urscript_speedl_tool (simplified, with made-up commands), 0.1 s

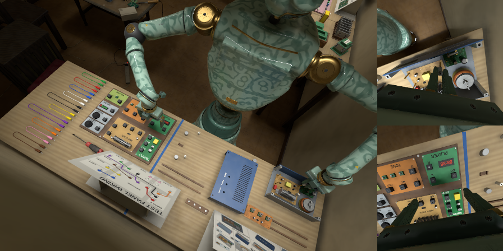R -99 904 472, 1 100 -1, 89 -1 -46, 110. L 674 944 177, 0 100 -1, 48 0 -87, 11. Base. Camera 1034, 9 89 44, 100 -10 0

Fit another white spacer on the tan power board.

right: speedl(in_tool([0.000, 0.000, 0.000, 0.00, 0.00, 0.00]), a=5)
right: rq_move(0)
left: speedl(in_tool([0.001, 0.003, 0.035, 0.08, 0.03, 0.01]), a=5)
left: rq_move(255)
set_base([0.000, 0.000, 0.00])
